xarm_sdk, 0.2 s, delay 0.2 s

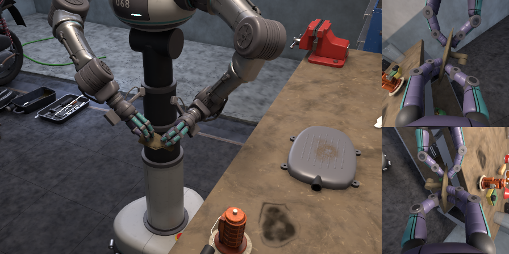R 345 189 93, -9 67 -74, 30 72 62, 3, tips 0 -8 96, 8 6 96, -8 6 96. L 320 216 73, 96 -20 -18, -27 -77 -58, 4, tips 0 5 95, 8 -9 97, -8 -12 96. Camera 890 586 555, -74 -39 -55, -47 88 0
right.set_servo_cartesian([345.2, 189.2, 93.4, 140.0, -15.2, 170.0])
right.set_gripper_position(30)
right.move_thumb(0.0, -8.4, 96.2)
right.move_index(7.6, 6.0, 95.5)
right.move_middle(-7.6, 5.7, 95.5)
left.set_servo_cartesian([319.6, 216.2, 72.8, -107.4, -52.3, -87.6])
left.set_gripper_position(36)
left.move_thumb(0.0, 4.6, 95.1)
left.move_index(7.6, -8.8, 97.2)
left.move_middle(-7.6, -11.7, 96.4)

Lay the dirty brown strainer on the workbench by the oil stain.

right.set_servo_cartesian([344.9, 188.8, 94.2, 139.9, -15.2, 170.0])
right.set_gripper_position(67)
right.move_thumb(0.0, -11.1, 95.6)
right.move_index(7.6, 8.3, 95.2)
right.move_middle(-7.6, 8.8, 95.1)
left.set_servo_cartesian([319.4, 216.2, 72.5, -107.5, -52.3, -87.5])
left.set_gripper_position(0)
left.move_thumb(0.0, -7.6, 89.1)
left.move_index(7.6, 4.0, 91.8)
left.move_middle(-7.6, -4.0, 93.8)
